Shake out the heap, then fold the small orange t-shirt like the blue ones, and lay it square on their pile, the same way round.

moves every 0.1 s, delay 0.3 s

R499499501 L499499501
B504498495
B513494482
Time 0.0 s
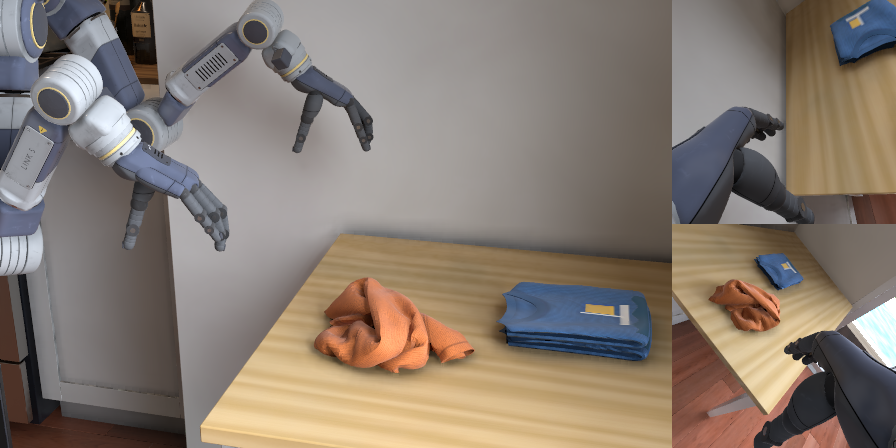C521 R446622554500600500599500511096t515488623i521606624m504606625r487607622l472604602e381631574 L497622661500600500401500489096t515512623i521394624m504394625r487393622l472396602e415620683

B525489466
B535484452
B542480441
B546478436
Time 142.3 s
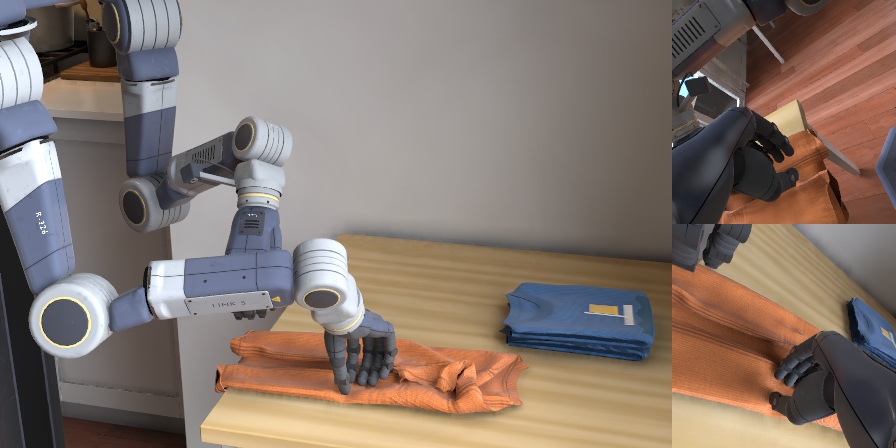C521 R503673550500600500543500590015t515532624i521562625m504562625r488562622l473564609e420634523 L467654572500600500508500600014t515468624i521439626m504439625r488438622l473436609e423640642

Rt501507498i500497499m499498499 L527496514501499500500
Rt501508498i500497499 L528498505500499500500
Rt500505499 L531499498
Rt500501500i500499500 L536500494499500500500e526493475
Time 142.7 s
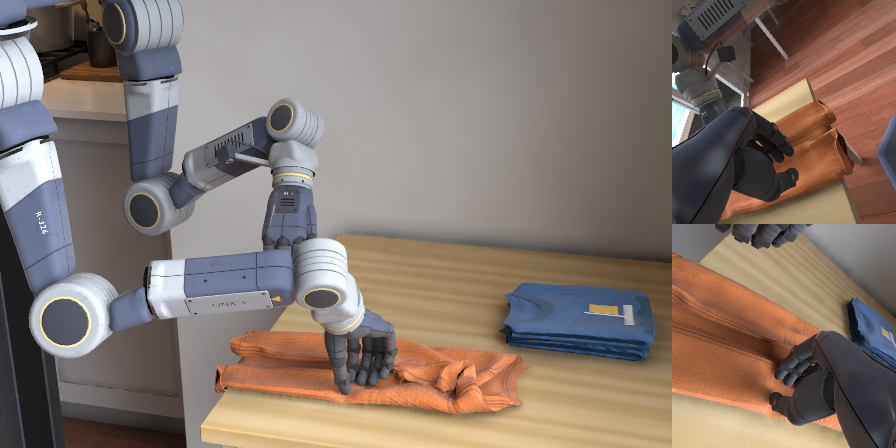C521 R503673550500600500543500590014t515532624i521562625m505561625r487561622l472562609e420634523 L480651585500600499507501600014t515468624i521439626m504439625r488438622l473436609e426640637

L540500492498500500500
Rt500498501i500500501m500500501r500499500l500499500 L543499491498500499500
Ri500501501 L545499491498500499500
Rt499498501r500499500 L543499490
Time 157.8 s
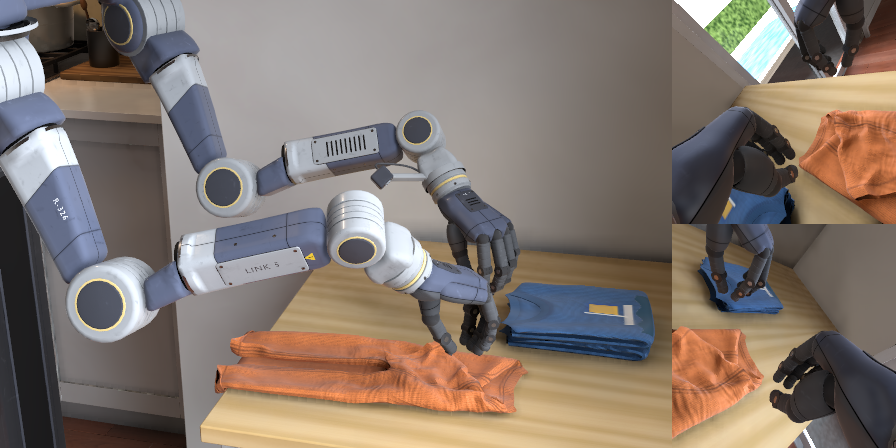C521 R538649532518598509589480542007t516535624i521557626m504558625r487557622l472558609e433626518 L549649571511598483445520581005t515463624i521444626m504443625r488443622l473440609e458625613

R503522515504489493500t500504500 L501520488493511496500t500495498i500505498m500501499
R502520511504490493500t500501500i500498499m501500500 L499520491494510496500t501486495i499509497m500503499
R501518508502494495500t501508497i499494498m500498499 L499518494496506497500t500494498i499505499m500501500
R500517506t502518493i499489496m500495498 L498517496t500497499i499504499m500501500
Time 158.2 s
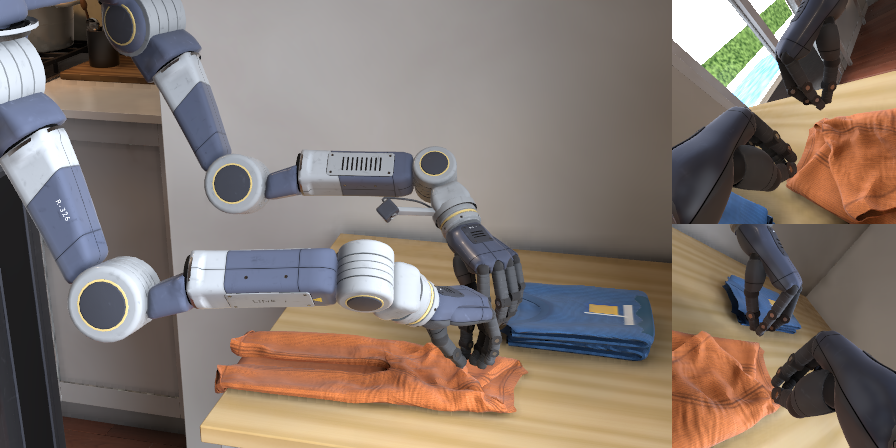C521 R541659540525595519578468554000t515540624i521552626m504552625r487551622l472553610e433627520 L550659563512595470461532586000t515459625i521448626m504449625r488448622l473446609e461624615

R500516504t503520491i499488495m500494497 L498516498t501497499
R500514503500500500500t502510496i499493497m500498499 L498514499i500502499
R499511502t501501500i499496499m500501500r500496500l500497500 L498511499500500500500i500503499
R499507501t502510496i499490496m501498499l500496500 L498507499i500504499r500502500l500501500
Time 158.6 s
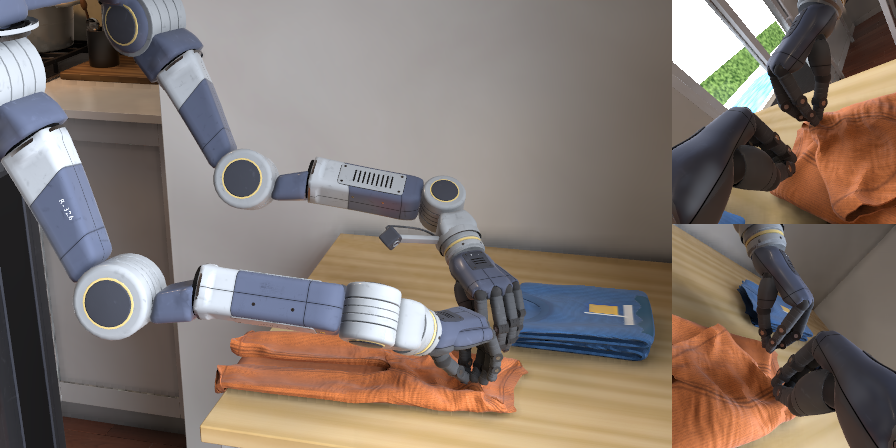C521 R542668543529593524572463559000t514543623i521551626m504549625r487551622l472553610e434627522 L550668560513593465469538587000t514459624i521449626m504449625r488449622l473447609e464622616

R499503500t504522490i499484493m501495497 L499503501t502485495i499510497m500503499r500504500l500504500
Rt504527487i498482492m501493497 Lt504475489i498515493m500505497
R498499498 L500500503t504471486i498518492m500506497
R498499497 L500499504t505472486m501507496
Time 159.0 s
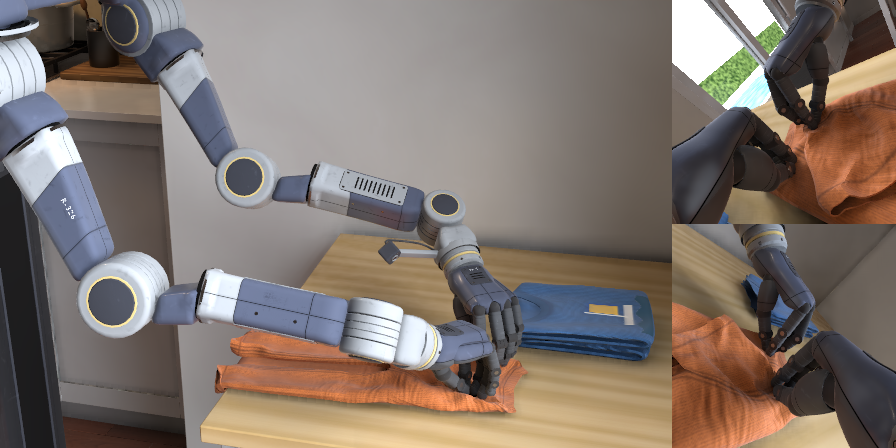C521 R542672544529593524572463559000t514543623i521550626m504550624r487548622l472550610e434627523 L550672560513593465469538587000t514459624i521450626m504449625r488450622l473448609e464622616

R498499496m500493496 L500498505
R497499495 L500499506m501508496
R497499494 L500500506
R497500494 L500499506
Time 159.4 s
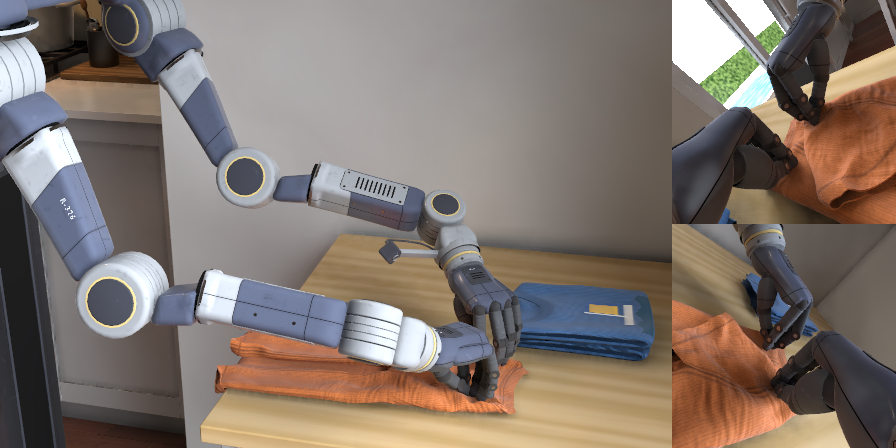C521 R542672543529593524572463559000t514546623i521550626m505550625r487547622l472549610e434627523 L550672561513593465469538587000t512454623i521454624m504449625r488453622l473451609e465622616

R497499494 L501499506
R497499494 L501499506
R498499494 L501499506
R498499494 L500499506
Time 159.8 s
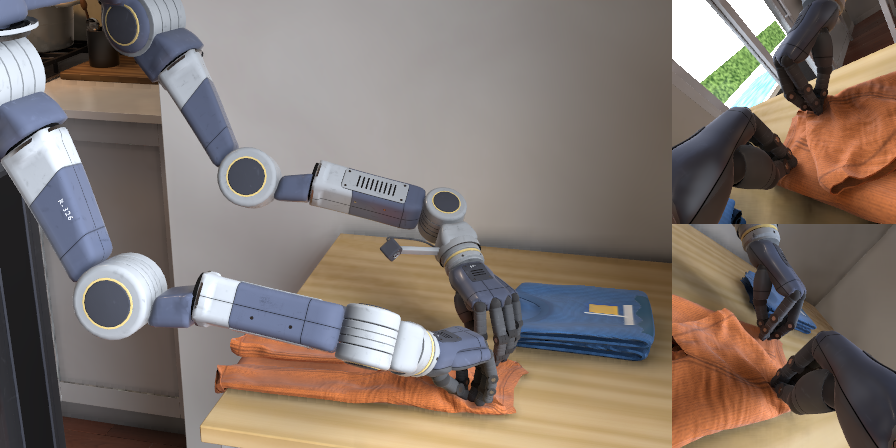C521 R541672540529593524572463559000t514546623i522550626m504550625r487547622l472549610e434627522 L551672564513593465469538587000t512453622i521454624m504448625r488453622l473451609e465622617

R498499495 L500499505
R498498496 L500498504
R498493496499503502500 L500493502502497501500
R499487497498506504500 L500487501504494502500
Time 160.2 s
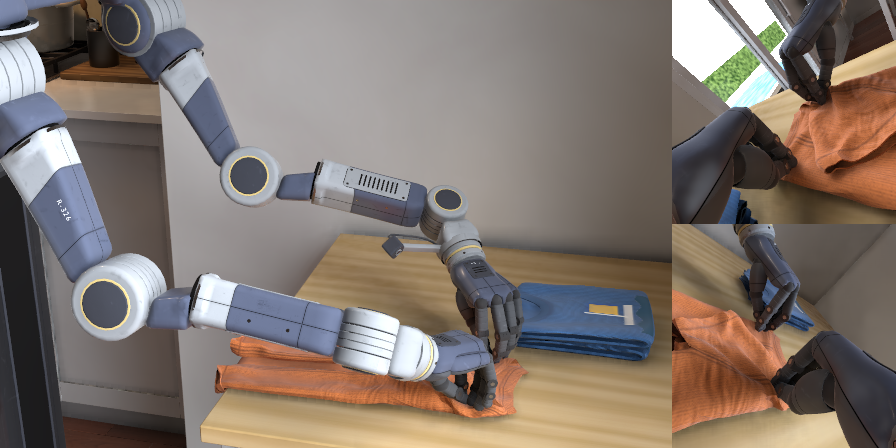C521 R540672537529593524572463559000t513546623i522550626m504550625r487547622l472549610e434627521 L552672566513593465469538587000t512453622i521454624m504448625r488453622l473451609e465622618

R500481497497507504500 L500480501505493502500
R501476497496508504500 L501476501505492502500
R501476498497508504500e502497494 L501477500505492502500
R501480499497507504500 L501481501504493502500
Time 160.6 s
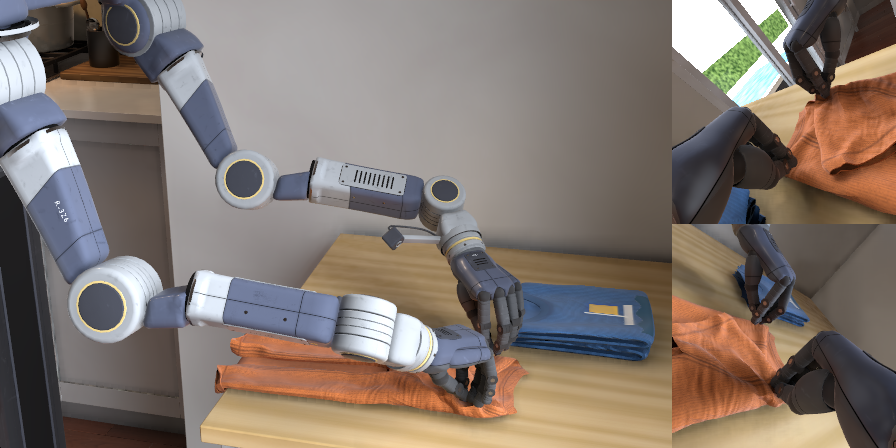C521 R540669536526594520576467555000t513546623i522550626m504550625r487547622l472549610e432627521 L552669567513594469463533587000t512453622i521454624m504448625r488453622l473451609e464623618

R501489499498504503500t505523489i498485493r500504500l500502500 L501488501502496501500t505488496i500504498m501505498r500496500l500496500
R500496500l501504500
Rt505522489 Lt505490496i499504498m500505498r500497500
Rt504514494i500489495m501496498l500502500 Lt503492496i499504498m500504498
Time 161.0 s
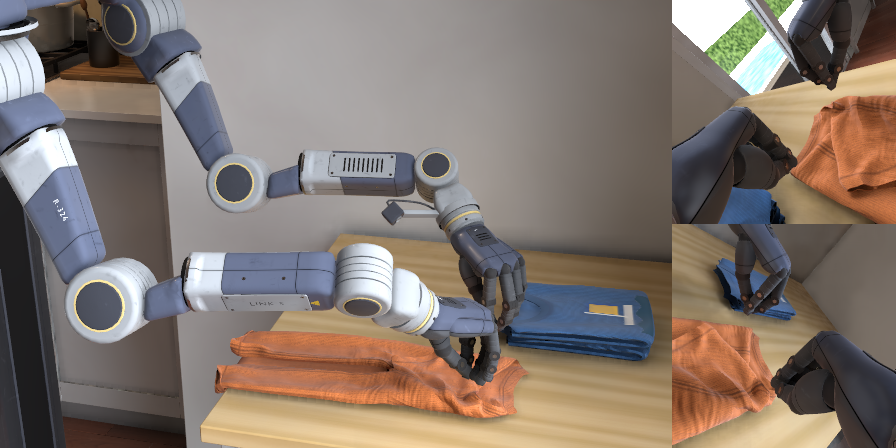C521 R540660534523596513583473548000t513546623i522550626m504550625r487547622l472549610e432627519 L553660567513596476453527584000t512453622i521454624m504448625r488453622l473451609e462624616

Rt502506497i501493497m500498499 Lt502498499i500501500m500502499
Rt501498499i501497499m500500501 Lt502502500i501500500m500501499
Ri500498499 Lm500501500
Rt501499500 Lt501502500i500499500
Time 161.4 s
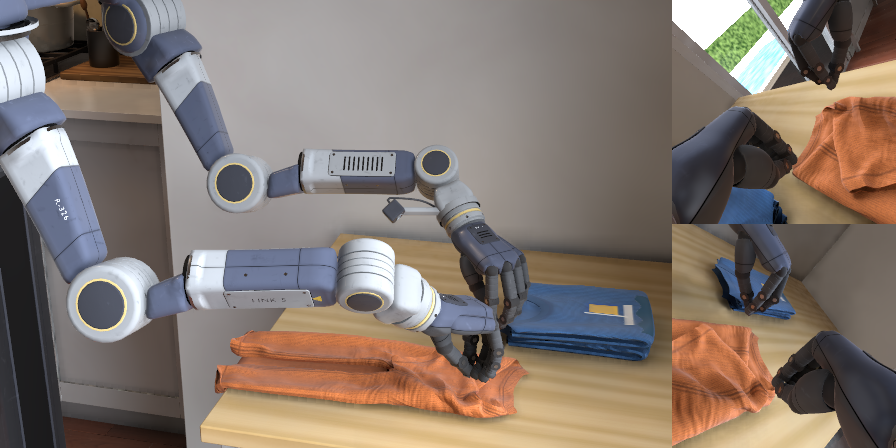C521 R541659534522597513584475548000t514546623i521552626m504550625r487551622l473553609e433626519 L553659568513596477452526584000t512453623i522451625m504448626r488449622l473447609e462624615

Ri500498500 Lt501500500i500498501
Rm500500499 Lt501499499
R500500501500502501500i500499500l500501500 L500500500501499501500t501500499i501496501
R504501501500506504500t500495500i500505500m500506500r500506500l499506500 L502501498502495504500t501507500i502493501m500494500r499494500l499494501
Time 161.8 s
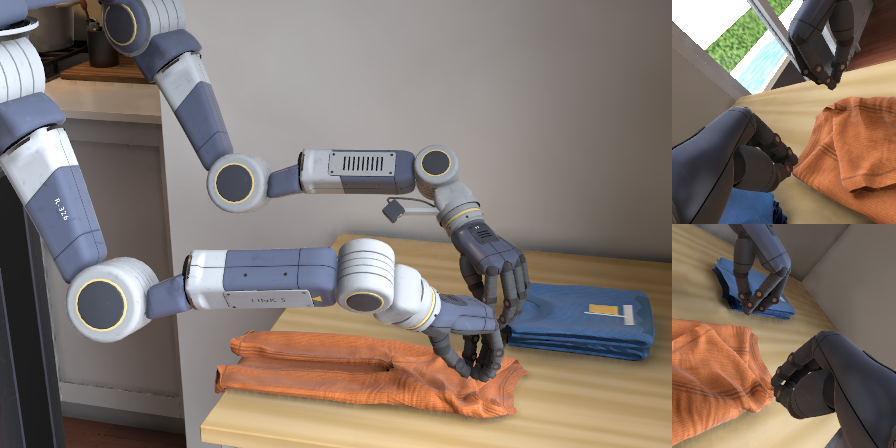C521 R541659534522597513584475548000t514542623i522551625m504550626r487551622l472553609e433626519 L553659568513596477452526584000t512456623i522452625m504448626r488449622l473447609e462624615

R508502502500509506500t500487501i501514502m500509501r500513500l500512500 L505502496503491506500t501516502i501485502m499490501r500490500l498488501e505492491
R512503502500510507500t500483501i501518501m500512500r500516500l500515500 L508503495504489506500t501519502i500483501m500488500r500487500l500486500
R513505501501510508500i499515500m500511500 L509504494504489506500i499487500m500488500r501492499l501493499
R514505501501510508500i499508498m500510500l501507500 L510505494504490506500t501506500r500492500l501493499
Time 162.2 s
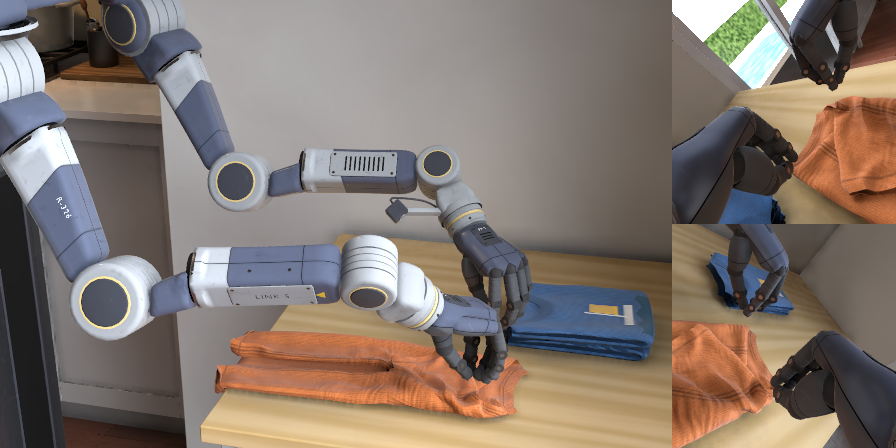C521 R541660534520597512587477544000t514541623i522551626m504551625r487552622l472555609e434626519 L554660567511597479449524583000t513458622i523448626m504447626r488448622l473446610e462623615

R515505501500510507500t501498500i499503498 L509506494504490507500i499498499
R514505502500510507500 L509506495503489507500m500499499
R511506502500511507500t501501500 L508506496503489506500
R508507501500511507500 L506506497504490506500t501499500i499501499r500499500
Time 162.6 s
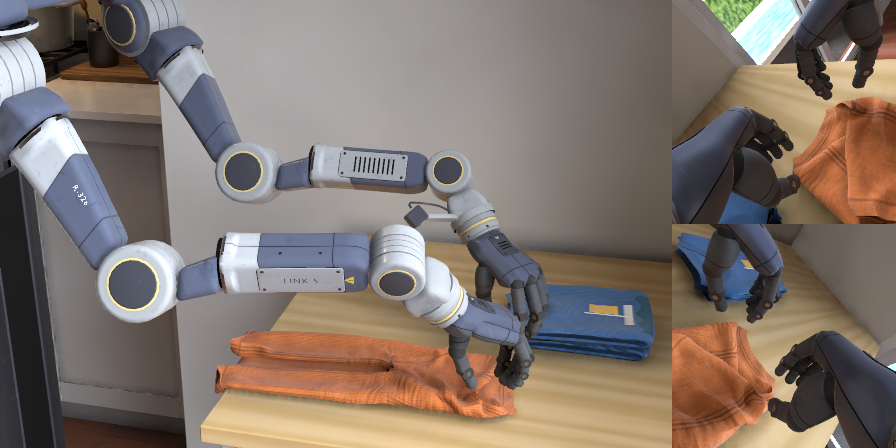C521 R548663534508599511595489528028t514525624i522568626m504567625r487568622l472570610e441621520 L558663564502599487433511573029t514475624i523431626m503432626r488434621l473432609e466618611

R505507501500509506500 L503506498503491505500m501500500
R502507500500505503500 L501507500502495503500i499500500
R500508500 L499508501
R499509500 L499508501
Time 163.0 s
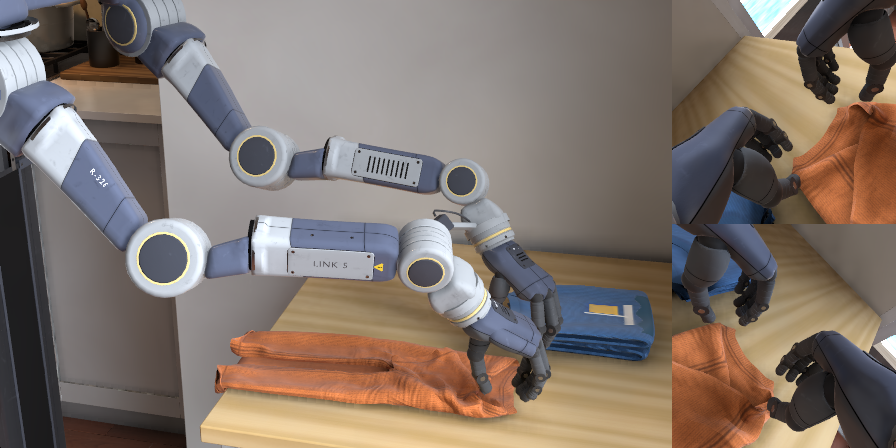C521 R553666534499599510599500512028t515525624i521569625m504569625r487568622l473571610e449615523 L562666562494599492421500561028t515475624i522432625m503431625r488431622l473429609e472612609

R498509501 L499509500
R498509501 L499509500
R499508501 L498508501
R499507500 L499507501
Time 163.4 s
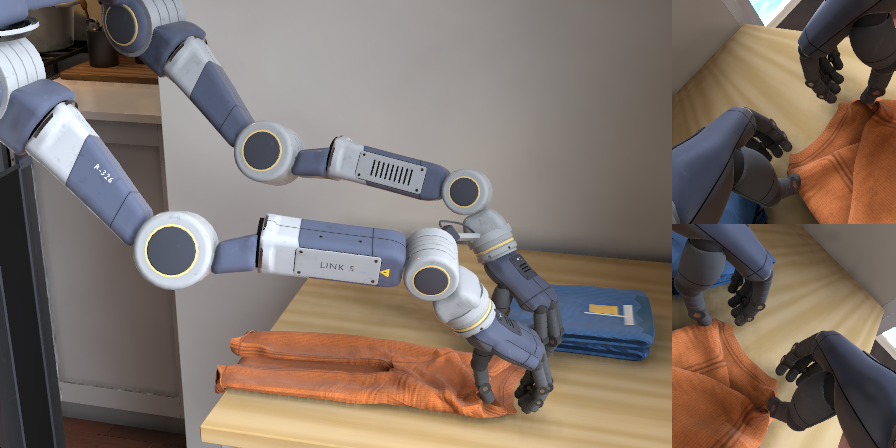C521 R553670534497599511600502510028t515526624i521569625m504569625r487568622l473571610e451613524 L562670562492599493420498559028t515475624i521431626m504431625r488431622l473429609e474610609

R499505500 L498506501
R498504500 Lt500500501
Rt499500501
hold
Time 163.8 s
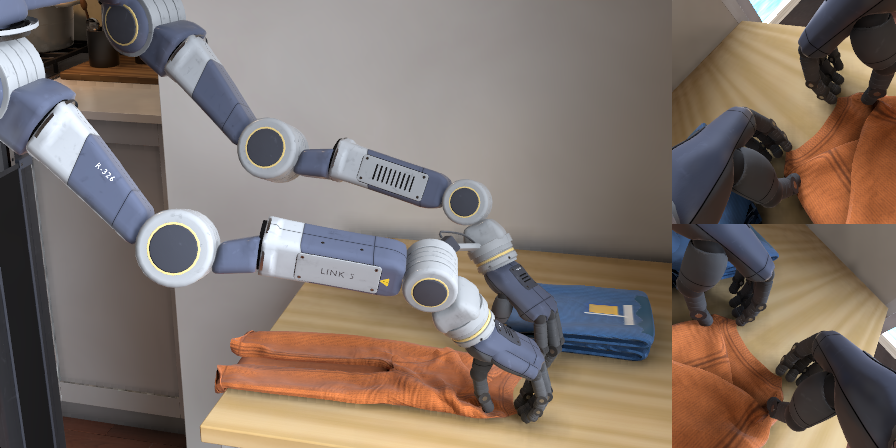C521 R554673534498599511600501510028t516525624i521569625m504569625r487568622l473571610e452613525 L562673562492599493420498559028t515475624i521431626m504432625r488431622l473429609e475609610

hold
R497504500t499505500i500495500m500495500r500494500l500496500 L497504501t500494500i500506500m500505500r500505500l500505500
R495504500t499506500 L496504502
R494504500t500506500i500495500m500495500r500494500l500495500 L495504503t500494500i500506500m500505500r500505500l500505500
R494504500t500506500i500495500m500495500r500494500l500495500 L495504503t500494500i500506500m500505500r500505500l500505500
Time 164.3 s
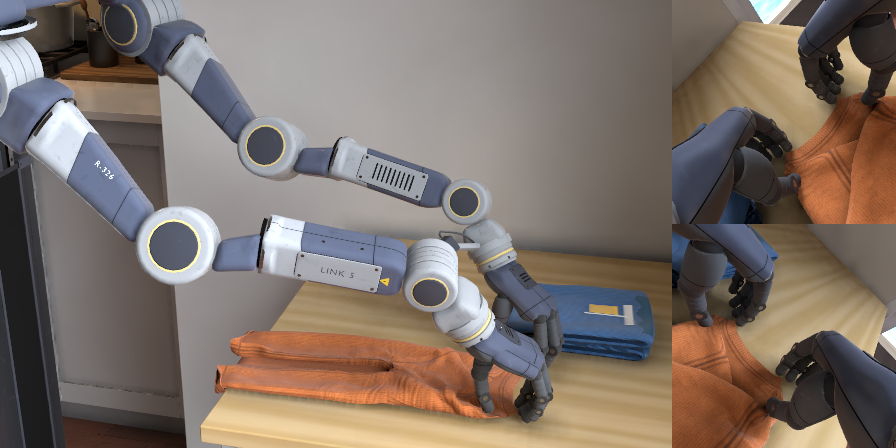C521 R554673535498599511600501510029t515525625i521569625m504569625r487568622l473571610e452612525 L562673562493599493419498559028t515475625i521431626m504431625r488431622l473429609e475608610

R494505499t500506500i500495500m500495500r500494500l500494500 L495504503t500494500i500506500m500505500r500505500l500505500
R494505499t500505500i500494500m500494500r500494499l500494500 L494504503t500494500i500506500m500505500r500505500l500505500
R494505500t499506500i500494500m500494500r500494499l500494500 L494504503t499494500i500507500m500505500r500505500l500505500
R494505500t499506500i500494500m500494500r500494500l500494500 L495504502t500494500i500507500m500505500r500505500l500505500
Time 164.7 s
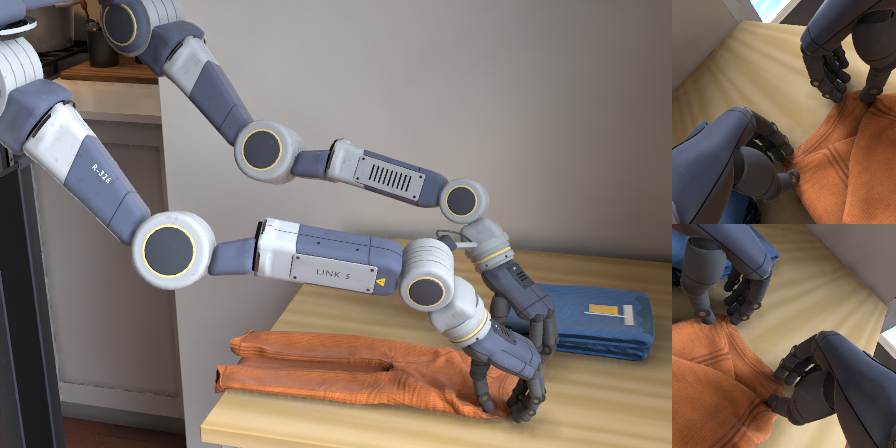C521 R552673534498599510600501510016t515531625i521562626m504562625r487561622l473565610e451614525 L561673563492599493419498559016t515469625i521439626m504438625r488437622l473436609e474610610

R495505500t499506500i500494500m500494500l500494500 L496505502t500494500i500508499m500506500r500505500l500505500
R496505500t499506499i500494499m501494499r500495500l500494500 L496505502t500492499i500508497m500506499r500506500l500505500
Rt500507499i500493498m501493499r500495500l500494499 Lt500497499i500507498m500507499r500506500l500505500
Rt500505499i499497499m500498499l500495499 Li500503499m500507499r500506500l500505500
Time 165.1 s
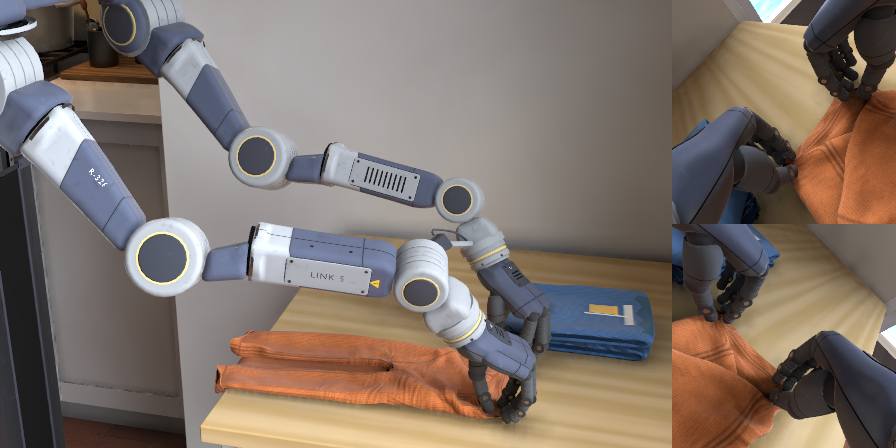C521 R551673534498599511600501510005t516536625i521556626m504556626r487554621l472558610e449615524 L560673564493599492419499559005t515464625i521444626m504442626r488443622l473441609e472612610

Rt501514495i499494498m500496498 Li499503499m500507499l500504500
Rt502525489i498488495m500493496 Lt500485495i499508497m500503497
Rt503531484i498483492m501491495 Lt502473490i498513495m500505496
Lt503465484i498518492m501507495
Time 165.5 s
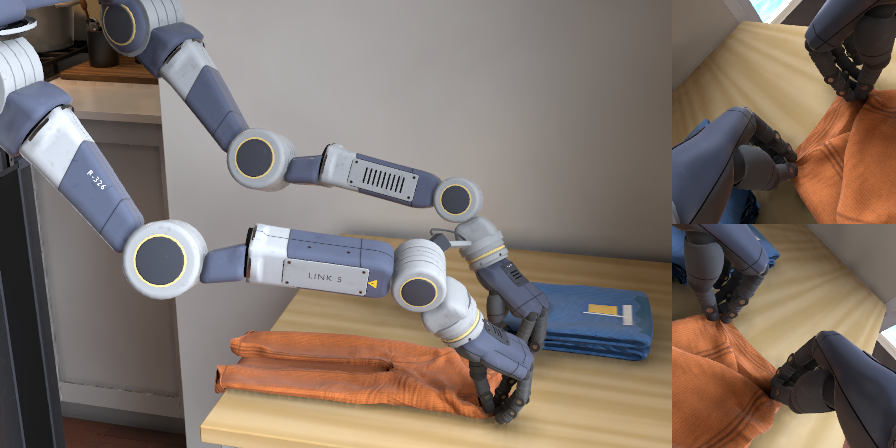C521 R550673534498599511600501510000t515540625i522551625m504551626r487547622l472550609e448616524 L560673564493599492419499559000t516462625i522448626m504449626r487451622l472448609e471613610

Rt505526487
R498503500500500501500
hold
hold
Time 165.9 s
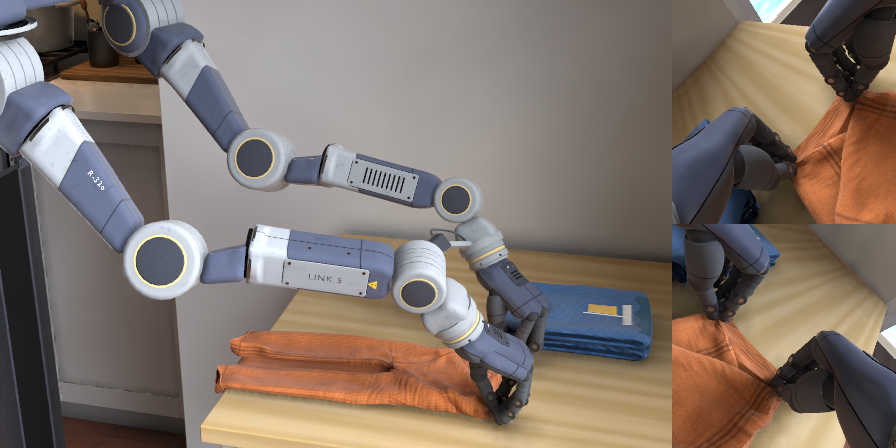C521 R550673534498599511600501510000t514547623i521552626m504548624r487547622l472549609e448616524 L560673564493599492419499559000t515460625i521449626m504451624r487453622l473451609e471613610

hold
R497496500500500499500 L497497502499500499500
R496489500500500498500 L496490502499500498500
R495482501500500497500 L495483501498500498500
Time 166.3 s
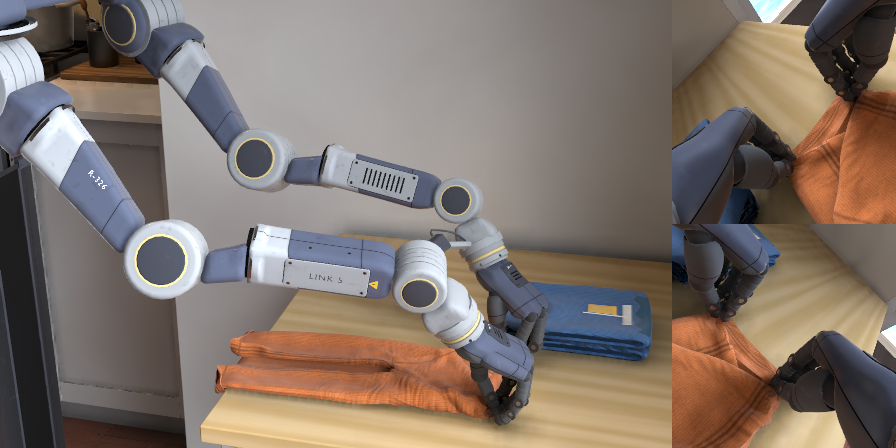C521 R550673534497599511600502510000t514548623i522552626m504548624r487547622l472549609e448616524 L560673564493599492419499559000t513457624i520449626m505451624r487453622l473451609e471613610

R494479502499500496500 L493479501498500497500t505475488i499516493m500505497
R491478502500501496500 L491477503498499496500
R489476503500501496500 L489476503498499497500t505473487i498517492m500506497
R487476504500500496500 L486476504498500497500t505474487i495516493
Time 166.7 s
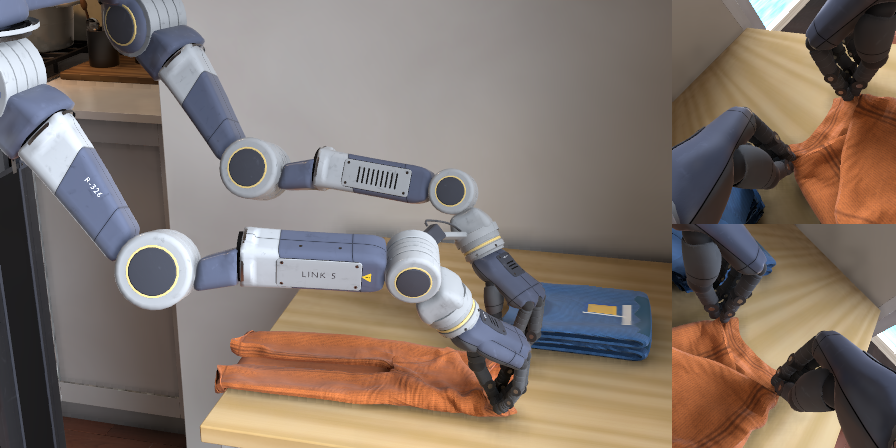C521 R549668534501599510599498510000t515548623i522552626m504547624r487547622l472549609e445618523 L559668565496599490419502559000t513456624i520449626m505451624r487453622l473451609e468616610

R484476505500500496500t502514494i498487495m500498499r500504500l500504500 L483476505498500496500m501509496
R480476505500500495500 L480476506497500496500e480512500
R476476506500500495500t502509496i499490496m500499499 L476476507497500496500t507479489
R472476507500500495500t501502499i500494498m500501501e478512500 L472477508497500496500m502511495
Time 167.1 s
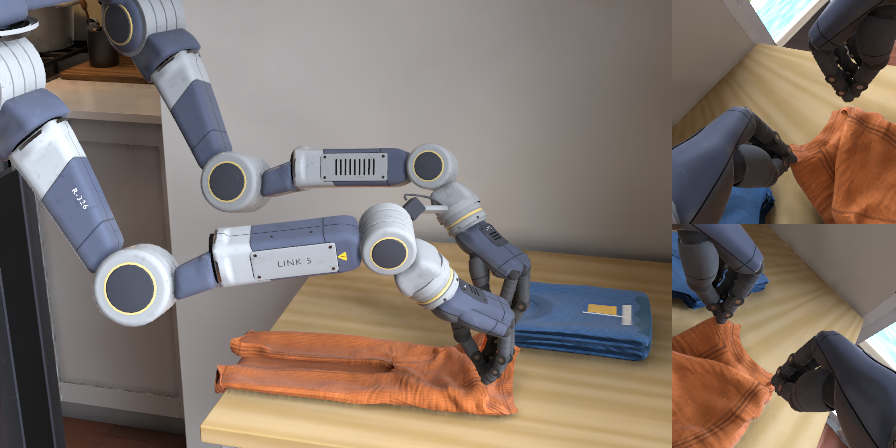C521 R545659535507599510599492509000t515548623i522552626m504547624r487547622l472549609e439623522 L555659566501599488419508558000t511450621i521451625m503447626r487453622l473451609e461621610

R472478508500500495500t500497500i500497499m499503501e479511501 L471479508497500496500
R482487505 L482487506
L494496502
Rt500501499i499497499m500501501 L500500500500500500500
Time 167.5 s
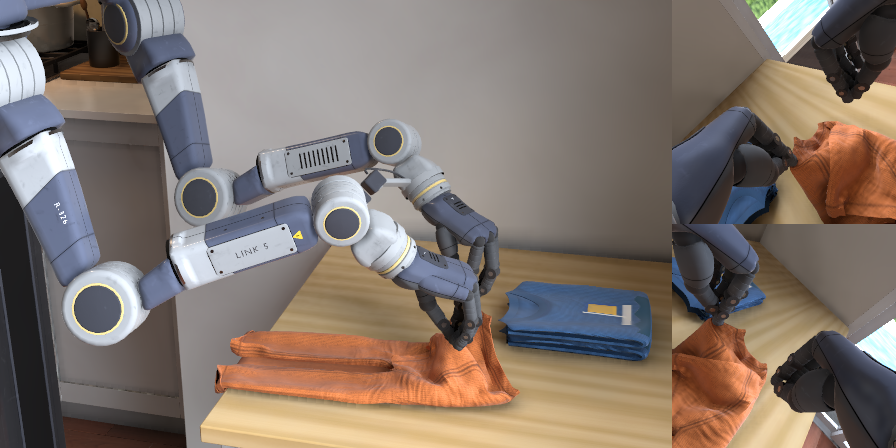C521 R534647538516598510598483509000t515546623i522553626m504548624r487550622l472553609e430629522 L543647569508598483420517558000t512449621i521453625m503447626r487453622l473451609e450628612

Rt500502499 L501500500
R499499501i500497499m500499500
Ri500497499
hold
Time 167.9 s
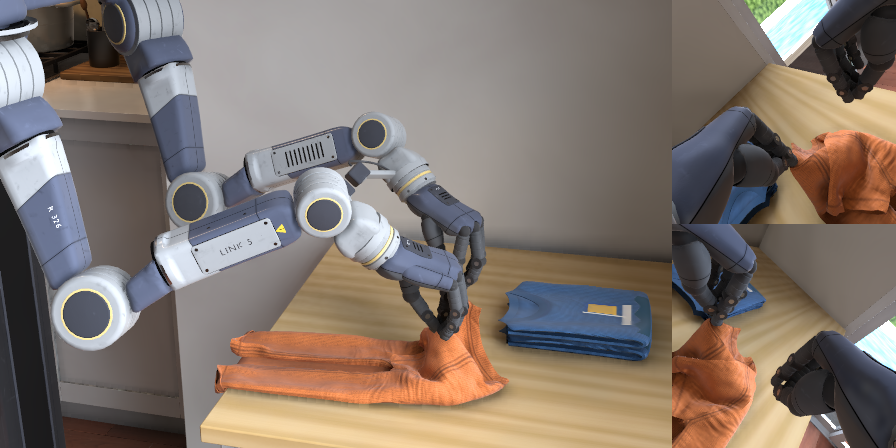C521 R531645539517598510598482508000t514543623i522552626m503550625r487551622l472553609e426631523 L540646569510598482420518557000t512449621i521453625m504447626r487453622l473451609e447630614

R498499501m501499499 L499499501
hold
hold
hold
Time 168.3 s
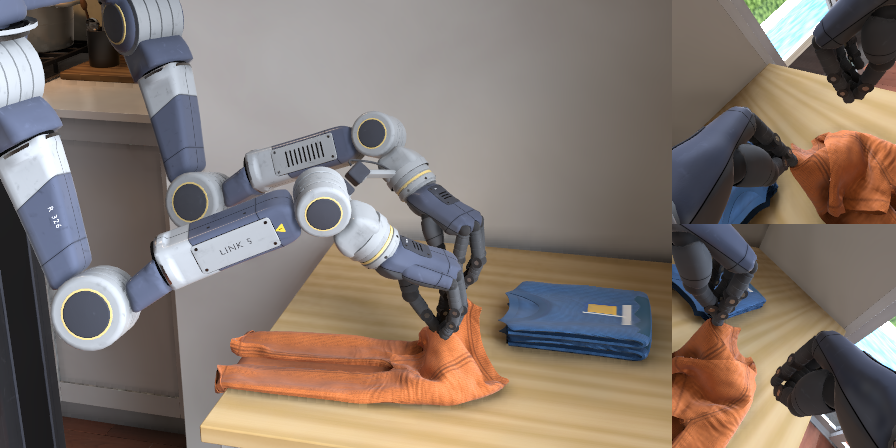C521 R531645539517598510598482509000t514543623i522552626m503550625r487551622l472553609e426631523 L540645569510598482420519557000t512449621i521453625m504447626r487453622l473451609e447630613

Rt500503499
R501501500t500501500i500499500m500501500r500502500l500501501 L504502499500500501500
R505503499499499501500t500492501i501508501m500507500r500508500l499509502 L517511496502500503500
R509506498499499502500t500479501i500519501m500518501r500519501l499519501 L527520493503500504500
R513509497499499502500t500475500i500522500m500522501r500521501l500519500 L527523493503500504500
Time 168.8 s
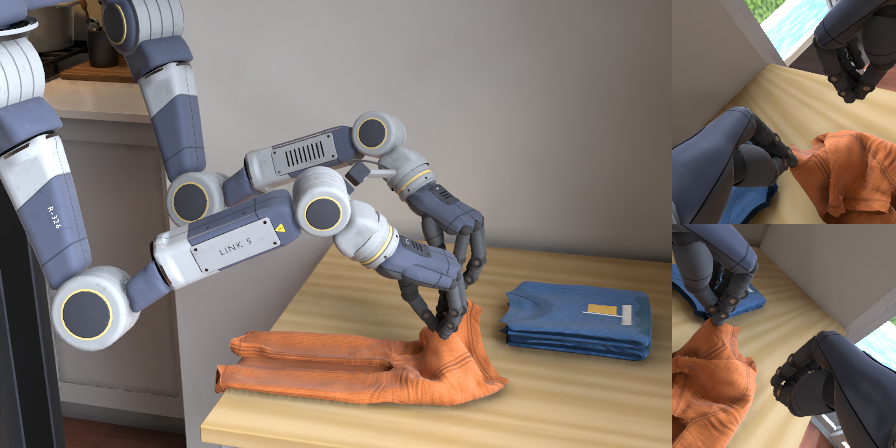C521 R531645539517598510598482509000t514543623i522552626m504550625r487551622l472553609e426631523 L540645569510598482420518557000t512449621i521453625m504447626r487453622l473451609e447630613

R515510496499498502500t500482500i499517499m500515500r501514499l501515499 L523524495502500504500
R515511495499498502500i499510499m500510500r500508499l501509499 L518523496502500504500
R516512495499498502500t501498500i499503498r500505499l501505499 L514523496503501503500
R517512495499498502500m500503500 L512522497502501503500
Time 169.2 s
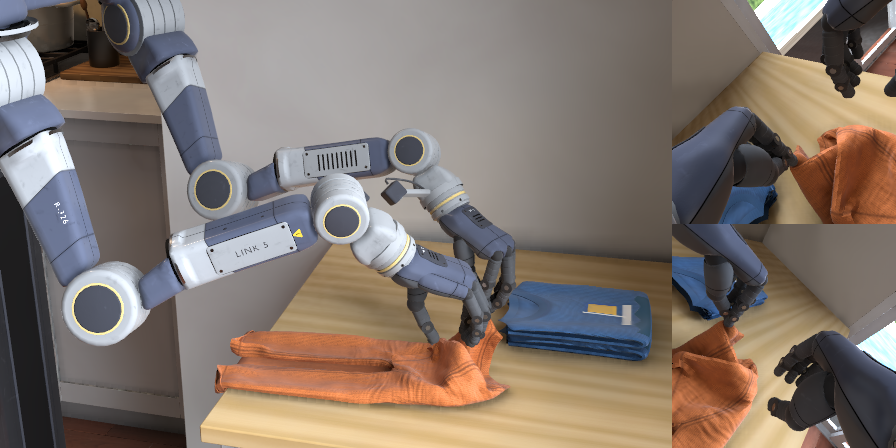C521 R536649537514599509598485511033t514522624i522571627m504569626r487571623l471572610e430629522 L551654566503599486419511558000t512449621i521453625m504447626r487453622l473451609e456624610

R517511495499499502500 L509522498502500503500
R515511496499499502500 L506520499502500503500
R513510496499498502500 L503517500502500502500
R511508497499498502500 L502511500501500502500
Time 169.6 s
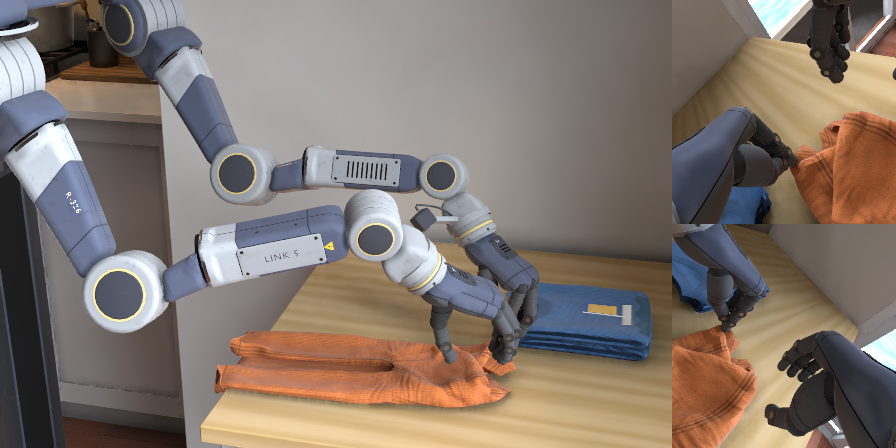C521 R543654535510599508598489514043t515518624i521576625m504576626r488576621l472578609e437625520 L557664565497599489420504559000t512449621i521453625m504447626r487453622l473451609e464618609

R508505498 L501506500501500502500
R503502499499500500500
hold
hold
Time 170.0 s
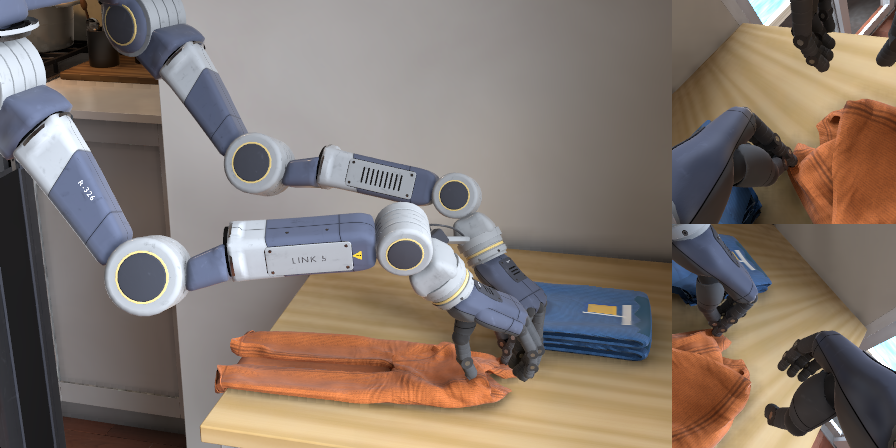C521 R549659533506600507598493517043t515518624i521576625m504576626r488577621l472579609e443619520 L559672564492599492420499560000t512449621i521453625m504447626r487453622l473451609e469614610

hold
hold
hold
R500499500 L499500500
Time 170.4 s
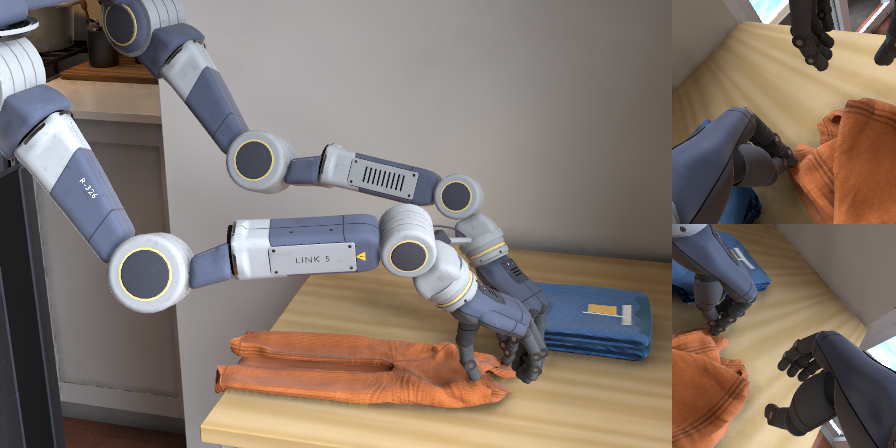C521 R550659533506600506598493517043t515518624i521576625m504576626r488577621l472579609e444618520 L560672564492599492420498559000t512449621i521453625m504447626r487453622l473451609e470613610

hold
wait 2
R500503505499496502500
R500506509498493504500
R501507513498493504500
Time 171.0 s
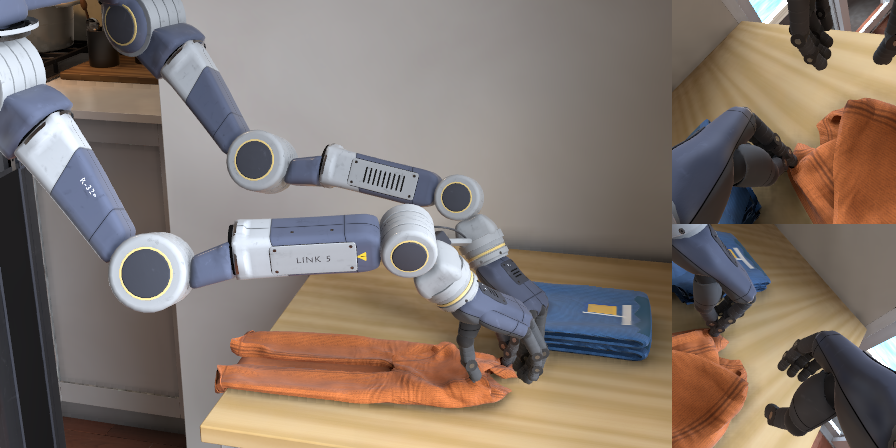C521 R550659533506600506598493517043t515518624i521576625m504576626r488577621l472579609e444618520 L560672564492599493420498559000t512449621i521453625m504447626r487453622l473451609e471613610

R502508514498493504500
R501509512498492504500
R500509509499493504500
R500509506499496502500
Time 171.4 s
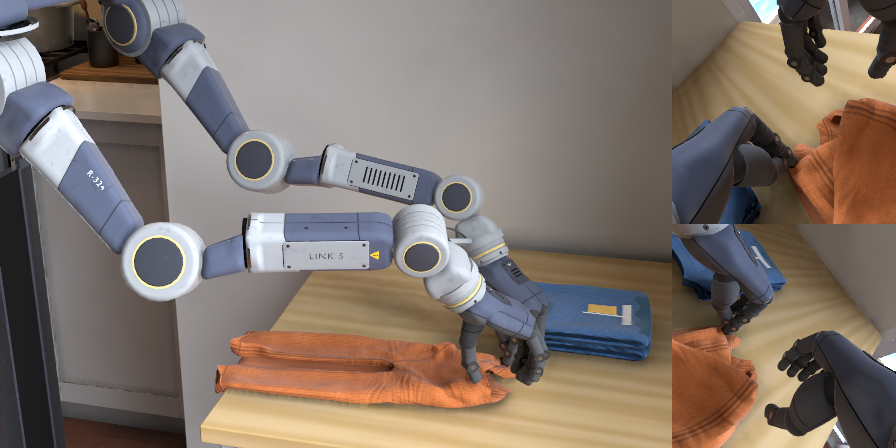C521 R551662537500600504597499526043t515518624i521576625m504576626r488577621l472579609e448615522 L560672564492599493420498559000t512449621i521453625m504447626r487453622l473451609e471613610

R499509503
R499510501
R499511501
R499511501
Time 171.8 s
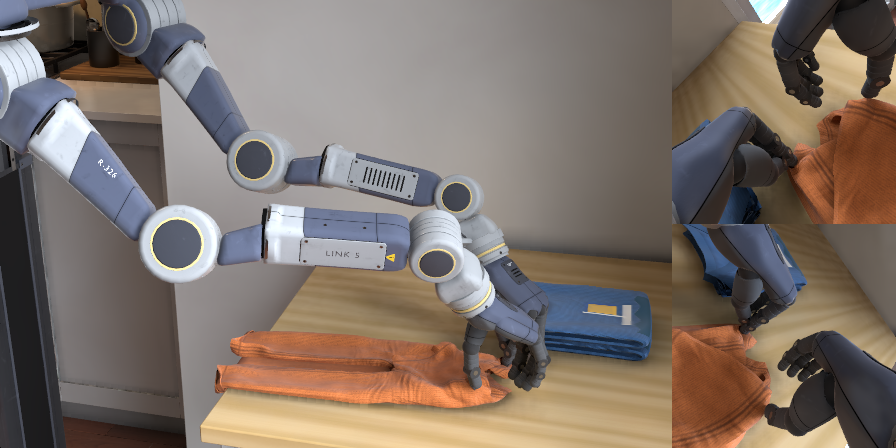C521 R551667540495600502594504534043t515518624i521576625m504576626r488577621l472579609e452611524 L560672564492599492420498559000t512449621i521453625m504447626r487453622l473451609e471613610

R499510501
R499508501
R499505501
R498503500
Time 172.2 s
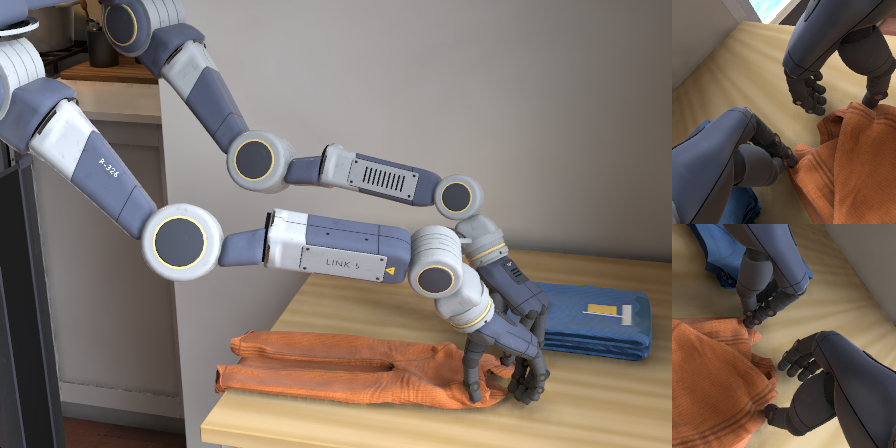C521 R551672540495600502594504534043t515518624i521576625m504576626r488577621l472579609e453611526 L560672564492599492420498559000t512449621i521453625m504447626r487453622l473451609e471613610

hold
Rm500502501
R497503500m500503501
Rt500504501i500497501m500498501r500496500l500495500
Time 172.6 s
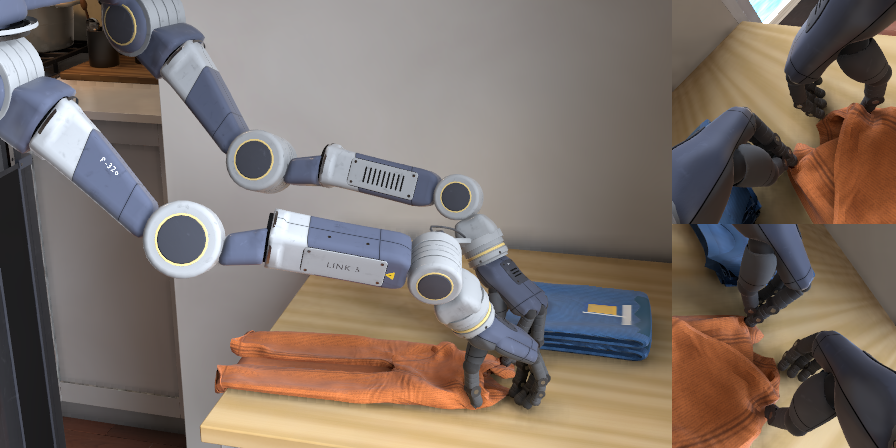C521 R552674541496600502594503534043t515518624i521576625m504575625r488577621l472579609e453611527 L559672564492599492420498559000t512449621i521453625m504447626r487453622l473451609e471613610

Rt500505501i500496501m500496501r500495500
R496503500t500505500i500496500r500495500l500495500
R495503499t500506500i500493500m500495500r500495500l500495500
R494503499t500506500i500493500m500495500r500495500l500495500
R494503499i500494500m500495500r500495500l500495500
R494503499t500506500i500493500m500495500r500495500l500495500
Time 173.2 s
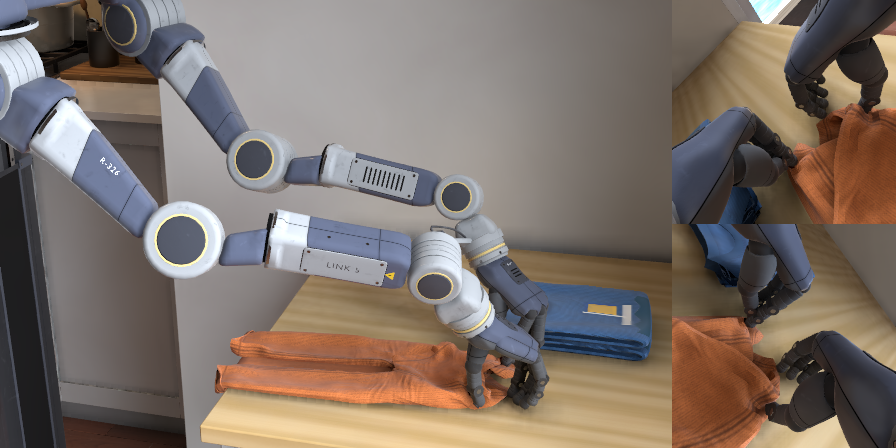C521 R552674541496600502594503534036t515521625i521572626m504572625r488572621l472573609e453611527 L560672564492599492420498559000t512449621i521453625m504447626r487453622l473451609e471613610

R494503499t500506499i500493499m500495500r500495500l500495500
R494503499t500506499i500493499m500495500r500495500l500495500
R494503499t500506500i500493500m500495500r500495500l500495500
R495502499m500495500r500495500l500495500
